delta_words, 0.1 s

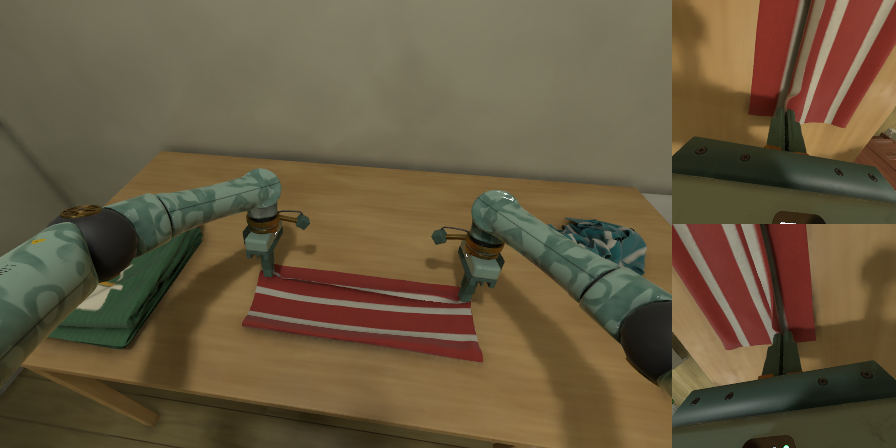R 288 575 350, -4 97 -25, 15 25 96, 2. L -160 573 415, -3 97 -25, -13 -25 -96, 2. Base. Head 8 45. Camera 1408, 0 71 71, 100 0 0

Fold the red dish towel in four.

R right 2 down 6 away 5 tipaway 0 open 1 L right 1 down 6 away 4 tipleft 1 open 1 B500500500
